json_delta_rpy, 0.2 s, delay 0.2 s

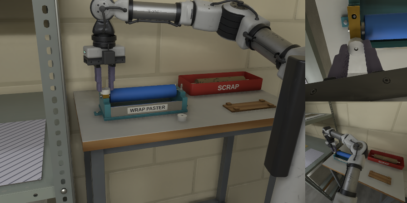R 564 498 97, 0 1 -100, 44 -90 -1, 26. Camera -228 385 350, 94 -4 -35, -3 -100 3

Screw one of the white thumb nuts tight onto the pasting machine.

{"arm": {"position": {"x": -0.1, "y": 0.6, "z": -0.1}, "rotation": {"roll": -0.2, "pitch": 0.3, "yaw": -18.8}, "grip": 0.00}}
